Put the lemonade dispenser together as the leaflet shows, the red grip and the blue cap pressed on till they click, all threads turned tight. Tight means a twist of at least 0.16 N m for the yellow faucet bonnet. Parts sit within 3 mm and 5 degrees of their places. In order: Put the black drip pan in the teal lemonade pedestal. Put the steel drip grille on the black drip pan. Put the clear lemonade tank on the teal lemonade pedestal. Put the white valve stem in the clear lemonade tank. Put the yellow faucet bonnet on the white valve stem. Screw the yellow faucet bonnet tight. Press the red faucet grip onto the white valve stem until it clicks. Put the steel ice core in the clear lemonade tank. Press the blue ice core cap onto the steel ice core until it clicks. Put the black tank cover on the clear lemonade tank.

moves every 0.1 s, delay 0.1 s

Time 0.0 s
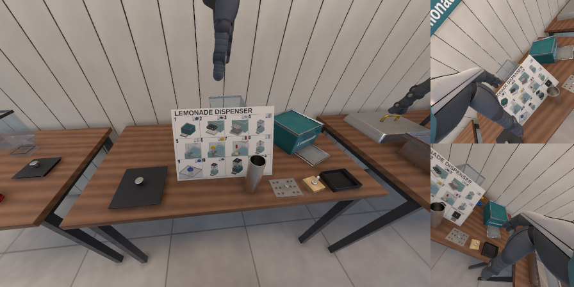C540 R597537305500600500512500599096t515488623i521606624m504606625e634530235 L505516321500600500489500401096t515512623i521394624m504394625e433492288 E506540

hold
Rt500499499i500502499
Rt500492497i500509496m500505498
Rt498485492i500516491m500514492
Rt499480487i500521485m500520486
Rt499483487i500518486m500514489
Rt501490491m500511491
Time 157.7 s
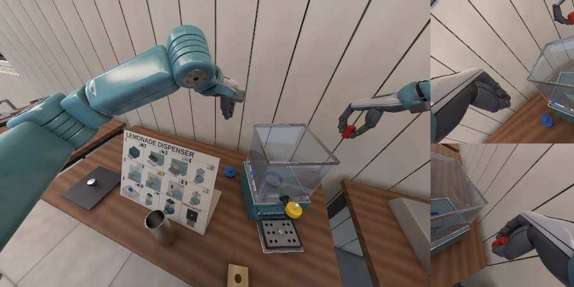C540 R607566340500600501467500594014t516532625i522561625m504561626e627553257 L515555347510597520456523413000t514461625i521452625m504451625e427540309 E506540

R482476461499481500500t501519493i499489496m501492496 L549502493
R481481460499481501500t501520493i499488496 L540505494499501500500
R480483459500481501500t501519493 L528508496i500498500
R480484459500481501500 L515514498
R479486460499481500500 L506514499t500497498
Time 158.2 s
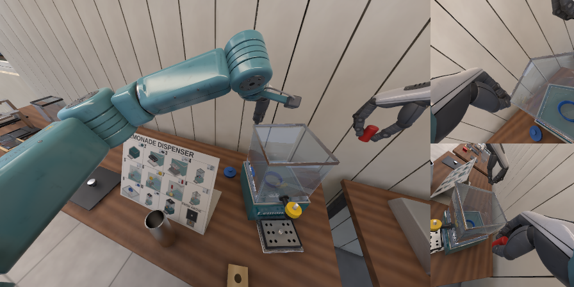C540 R597555320500600501437499578013t516533624i522561625m504561626e631549249 L535558344509598518454521414000t514461625i521452625m504451625e448538310 E506540

R478489462499481500500
R476497465499480501500 Lt500496498i500499500
R473507469499480501500
R470519477499481501500
R467532485499483501500e501509495
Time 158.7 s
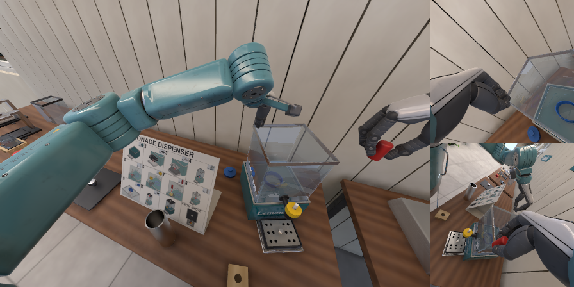C540 R585553301501600501414500551013t516532624i522561625m504561626e633549244 L536561344510598519454521414000t514461624i521452625m504451625e449540310 E506540

R466540491499484501500
R467544496499486500500
R468546499500487500500
R468545500500488501500 Li501498500
R473541499500489501500
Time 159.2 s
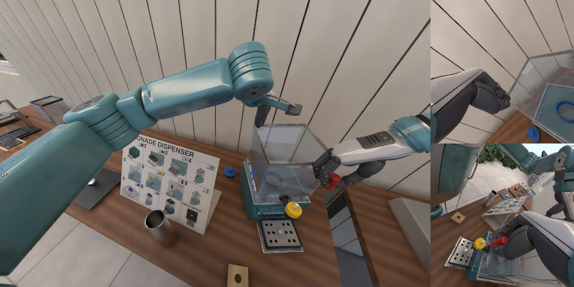C540 R567575298500600500403500526013t516532624i522561625m504561626e632556245 L536561343510598519454521414000t514461624i521452625m504451625e449540310 E506540

R480534499500492500500
R487527500500495500500 Li500498500
R493523500500497500500t501513496i499492497m500493498 Li500498500
R497516500 Li500498500
R499507500
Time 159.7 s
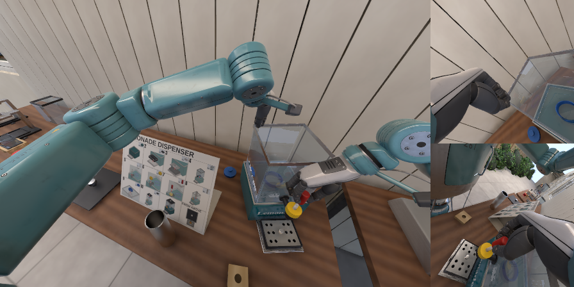C540 R559591298500600500401500515014t516532624i522561625m504561626e628565248 L536561343510598519454521414000t514461624i521452625m504451625e449540310 E506540

hold
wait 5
L501500500
hold
hold
hold
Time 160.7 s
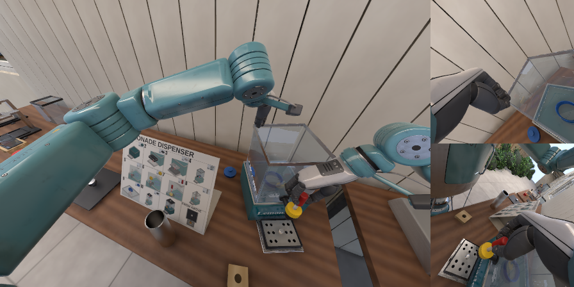C540 R559591298500600500401500515014t516532624i522561625m504561626e628566247 L536561344510598519454521414000t514461624i521452625m504451625e450540310 E506540

R501504500502500501500 L500507500500501500500
R502508500504500501500 L500514499
R502510500 L500515500
R501509499 L500512500
R500509500 L500510500i501498500
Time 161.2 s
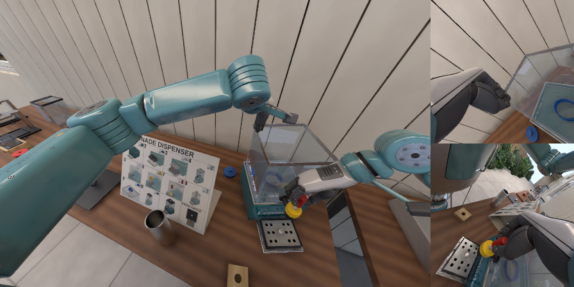C540 R560594298499600503401499515014t516532624i522561625m504561626e629566245 L537566343510598519453521414000t514461624i521452625m504451625e449542310 E506540

R500509500 L500508500t501497499
R500506501 L500509501t501491497i500502498m501502499
Lt502485494i499507496m501505498
R500501501 Lt503483493i499508495m501506497
Lt503484493m500505497
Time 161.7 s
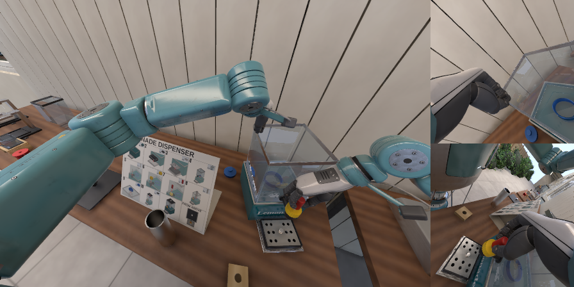C540 R560597298499600504401499515014t516532624i522561625m504561626e629567244 L537567343510598519453522414000t513458622i522453624m504451625e449544310 E506540

Rt500515495m501493496 Lt502486494i499506496
Rt501517495i499490497 Lt502487494i498507496
Rt501520493i499488496m500491496 Lt502487495
R500504501t501518494i499490496m500492497 Li497509497
R500507501t500515495i499491497m500493497 Lt502487496
